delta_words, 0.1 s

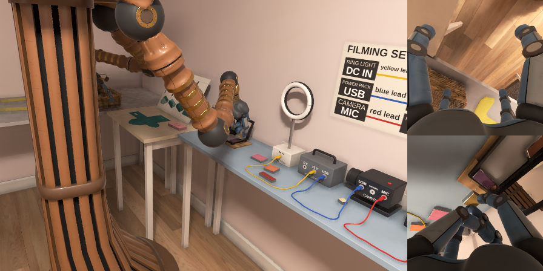R 212 515 1443, 29 94 17, 80 -34 50, 0, tips 0 32 117, 20 0 181, 0 -6 152, -21 0 181. L -648 493 1815, 0 100 0, 44 0 -90, 195, tips 0 110 179, 110 0 179, 0 -110 179, -110 0 179. Camera 599, 2 35 94, 100 -5 0

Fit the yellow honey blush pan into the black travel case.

R left 17 down 3 away 49 ccw 1 open 1t500501501i494500497m500497498r507501497 L right 0 tipaway 0
